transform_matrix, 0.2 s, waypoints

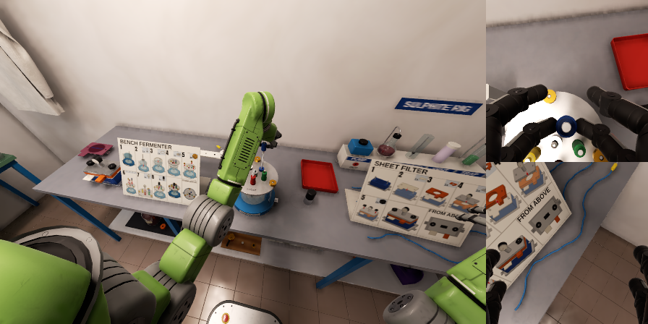R 425 -612 1119, 33 -47 -82, -82 -57 0, 126, tips 18 -74 147, 18 74 147, -18 74 147, -18 -74 147. L 662 41 1153, 55 -9 -83, -16 -99 0, 38, tips 18 27 147, 18 -27 147, -18 -16 145, -18 15 145. Base. Camera 113 15 1572, 69 15 -70, 21 -98 0
right matrix: 0.469 -0.820 0.328 0.425 -0.673 -0.572 -0.469 -0.612 0.572 -0.001 -0.820 1.119; gripper: 0.126; thumb: 0.018 -0.074 0.147; index: 0.018 0.074 0.147; middle: -0.018 0.074 0.147; ring: -0.018 -0.074 0.147
left matrix: 0.820 -0.164 0.548 0.662 -0.135 -0.987 -0.093 0.041 0.556 0.002 -0.831 1.153; gripper: 0.038; thumb: 0.018 0.027 0.147; index: 0.018 -0.027 0.147; middle: -0.018 -0.016 0.145; ring: -0.018 0.015 0.145
base: 0.000 0.000 0.000

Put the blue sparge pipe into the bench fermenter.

right matrix: 0.469 -0.820 0.328 0.424 -0.672 -0.572 -0.470 -0.612 0.573 0.000 -0.820 1.119
left matrix: 0.820 -0.163 0.548 0.662 -0.135 -0.987 -0.093 0.040 0.556 0.002 -0.831 1.140; gripper: 0.037; index: 0.018 -0.026 0.147; middle: -0.018 -0.001 0.139; ring: -0.018 0.000 0.139
